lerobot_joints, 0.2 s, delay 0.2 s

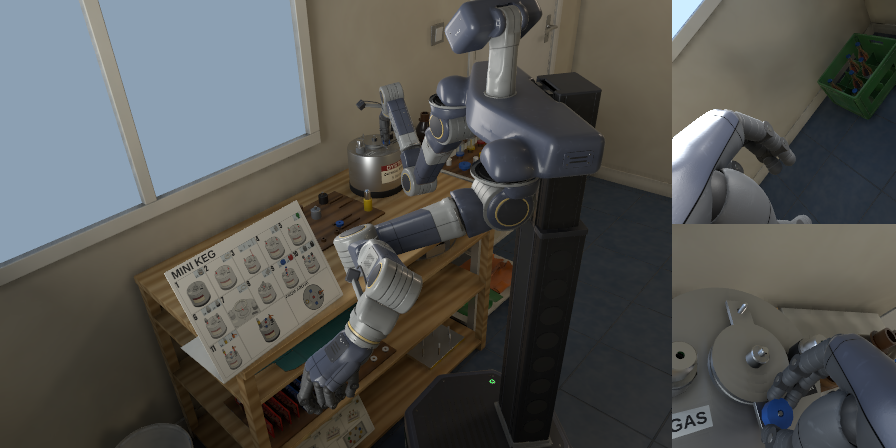R joints 69 39 5 93 -14 -96 13, 210 -690 203, 1 0 -100, -4 -100 0, 19, tips 15 30 124, 24 62 126, 6 65 125, -10 41 57, -22 41 52. L joints 3 73 69 97 -39 -99 -64, 445 501 258, 0 0 -100, -95 -33 0, 45, tips 15 -17 124, 24 -76 126, 7 -77 125, -10 -40 66, -21 -39 60. Torso joints 601. Base. Camera 406 1125 979, 1 -85 -52, -100 4 -8
{"right_j1.pos": 68.8, "right_j2.pos": 39.1, "right_j3.pos": 5.0, "right_j4.pos": 93.0, "right_j5.pos": -13.9, "right_j6.pos": -95.9, "right_j7.pos": 12.9, "right_grip.pos": 19, "right_thumb_x.pos": 15.0, "right_thumb_y.pos": 29.8, "right_thumb_z.pos": 124.5, "right_index_x.pos": 24.0, "right_index_y.pos": 62.2, "right_index_z.pos": 126.1, "right_middle_x.pos": 6.1, "right_middle_y.pos": 64.5, "right_middle_z.pos": 125.3, "right_ring_x.pos": -9.6, "right_ring_y.pos": 40.9, "right_ring_z.pos": 57.1, "right_little_x.pos": -21.5, "right_little_y.pos": 40.7, "right_little_z.pos": 52.4, "left_j1.pos": 2.8, "left_j2.pos": 73.1, "left_j3.pos": 68.9, "left_j4.pos": 96.8, "left_j5.pos": -38.6, "left_j6.pos": -98.7, "left_j7.pos": -64.5, "left_grip.pos": 46, "left_thumb_x.pos": 15.0, "left_thumb_y.pos": -16.8, "left_thumb_z.pos": 124.1, "left_index_x.pos": 23.8, "left_index_y.pos": -76.2, "left_index_z.pos": 125.5, "left_middle_x.pos": 6.6, "left_middle_y.pos": -76.6, "left_middle_z.pos": 125.4, "left_ring_x.pos": -9.9, "left_ring_y.pos": -40.4, "left_ring_z.pos": 66.1, "left_little_x.pos": -21.0, "left_little_y.pos": -39.5, "left_little_z.pos": 59.6, "t1.pos": 601.1, "forward.pos": 0.0, "left.pos": 0.0, "turn_left.pos": 0.0}

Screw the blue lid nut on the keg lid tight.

{"right_j1.pos": 62.9, "right_j2.pos": 43.7, "right_j3.pos": 2.6, "right_j4.pos": 84.5, "right_j5.pos": -34.3, "right_j6.pos": -104.1, "right_j7.pos": 44.2, "right_grip.pos": 4, "right_thumb_x.pos": 16.8, "right_thumb_y.pos": 47.5, "right_thumb_z.pos": 118.6, "right_index_x.pos": 22.1, "right_index_y.pos": 51.8, "right_index_z.pos": 122.7, "right_middle_x.pos": 6.1, "right_middle_y.pos": 56.1, "right_middle_z.pos": 122.4, "right_ring_x.pos": -10.5, "right_ring_y.pos": 42.7, "right_ring_z.pos": 55.9, "right_little_x.pos": -21.5, "right_little_y.pos": 41.7, "right_little_z.pos": 50.5, "left_j1.pos": 2.9, "left_j2.pos": 73.1, "left_j3.pos": 69.0, "left_j4.pos": 96.8, "left_j5.pos": -38.5, "left_j6.pos": -98.7, "left_j7.pos": -64.6, "left_grip.pos": 46, "left_thumb_x.pos": 15.1, "left_thumb_y.pos": -16.8, "left_thumb_z.pos": 124.1, "left_index_x.pos": 23.8, "left_index_y.pos": -75.9, "left_index_z.pos": 125.5, "left_middle_x.pos": 6.5, "left_middle_y.pos": -76.6, "left_middle_z.pos": 125.4, "left_ring_x.pos": -10.0, "left_ring_y.pos": -40.5, "left_ring_z.pos": 65.3, "left_little_x.pos": -20.7, "left_little_y.pos": -39.5, "left_little_z.pos": 59.7, "t1.pos": 601.9, "forward.pos": -0.1, "left.pos": 0.1, "turn_left.pos": 0.0}
